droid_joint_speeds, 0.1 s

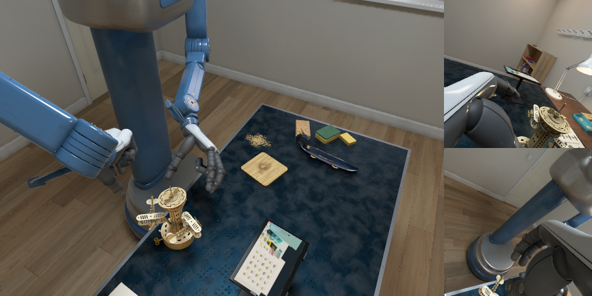R joints 20 92 -48 102 122 -87 -142, 380 -583 326, 3 17 -99, -77 63 8, 38, tips 21 37 176, 34 96 178, 9 96 177, -15 57 94, -31 55 85. L joints 2 -3 -63 89 -43 -31 114, 458 -392 182, 14 -86 -50, -99 -12 -8, 130, tips 21 9 177, 34 -142 178, 9 -142 178, -14 -57 94, -30 -55 85. Torso joints 619. Camera 895 -916 932, -38 63 -67, 86 51 -1

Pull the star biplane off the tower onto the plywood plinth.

[0.07, 0.00, -0.08, 0.00, 0.00, 0.00, -0.01, 0.72, 0.000, 0.000, 0.000, 0.000, 0.000, 0.000, 0.000, 0.000, 0.000, 0.000, 0.000, 0.000, 0.000, 0.000, 0.000, -0.01, -0.01, 0.02, -0.01, 0.00, 0.01, -0.01, 0.05, 0.000, 0.000, 0.000, 0.000, 0.000, 0.000, 0.000, 0.000, 0.000, 0.000, 0.000, 0.000, 0.000, 0.000, 0.000, -0.092]
